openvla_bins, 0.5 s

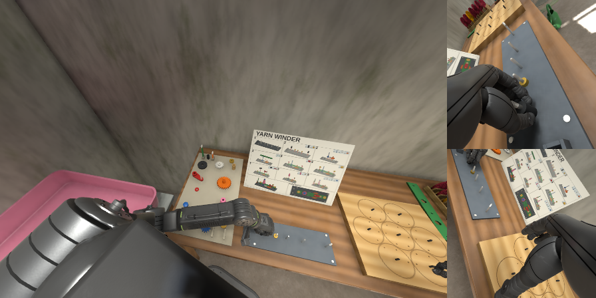R 572 344 350, 0 70 72, -43 -65 63, 81, tips 13 -10 103, 18 89 104, 3 90 105, -11 90 102, -24 88 86. L 159 338 605, 1 71 71, -100 2 0, 11, tips 13 -25 104, 20 -48 105, 5 -50 105, -9 -36 47, -18 -35 43. Base. Camera 700, 0 -70 -72

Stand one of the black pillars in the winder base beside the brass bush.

128 128 128 128 128 128 255 128 128 128 128 128 128 128 128 128 128 128 128 128 128 128 128 128 128 128 128 128 65 128 138 130 128 121 129 128 120 130 128 128 128 128 128 128 128 128 128
